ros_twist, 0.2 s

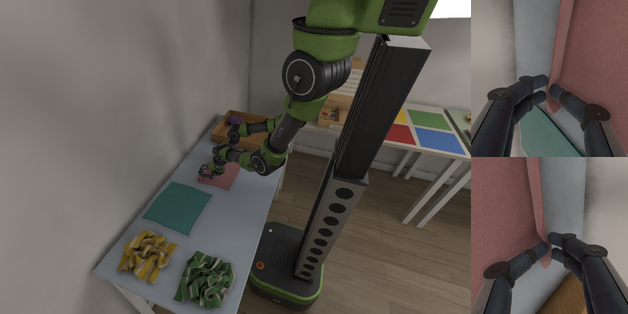R 568 -180 836, 76 -1 -65, 65 0 76, 0, tips 0 -9 144, 12 6 147, -12 7 147. L 568 9 837, 76 0 -65, -65 0 -76, 1, tips 0 7 146, 12 -11 148, -12 -10 147. Base. Camera 70 789 1760, 27 -70 -66, -93 -36 0

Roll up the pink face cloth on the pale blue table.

right_twist: {linear: {x: -0.048, y: 0.000, z: -0.011}, angular: {x: 0.01, y: -0.13, z: 0.00}}
right_gripper: {position: 0.000}
right_thumb: {thumb_x: 0.000, thumb_y: 0.000, thumb_z: 0.000}
right_index: {index_x: 0.000, index_y: 0.000, index_z: 0.000}
right_middle: {middle_x: 0.000, middle_y: 0.000, middle_z: 0.000}
left_twist: {linear: {x: -0.047, y: -0.002, z: -0.009}, angular: {x: -0.01, y: -0.17, z: 0.00}}
left_gripper: {position: 0.000}
left_thumb: {thumb_x: 0.000, thumb_y: 0.000, thumb_z: 0.000}
left_index: {index_x: 0.000, index_y: 0.000, index_z: 0.000}
left_middle: {middle_x: 0.000, middle_y: 0.000, middle_z: 0.000}
cmd_vel: {linear: {x: 0.000, y: 0.000}, angular: {z: 0.00}}
